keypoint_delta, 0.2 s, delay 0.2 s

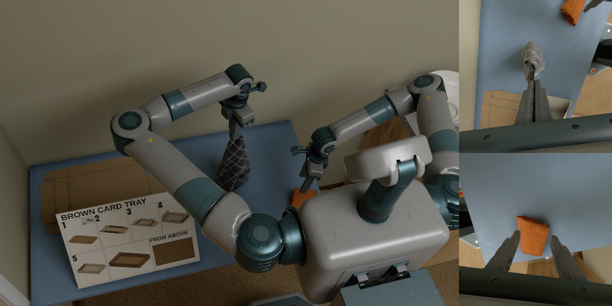R 324 1426 873, -10 99 -2, 9 3 100, 60. L 59 1197 909, 0 100 -1, 57 -1 -82, 1. Base. Camera 1550, 3 82 57, 100 -4 0

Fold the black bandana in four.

R509487520467488490455494490 L501480498493499501506499498 B500500500
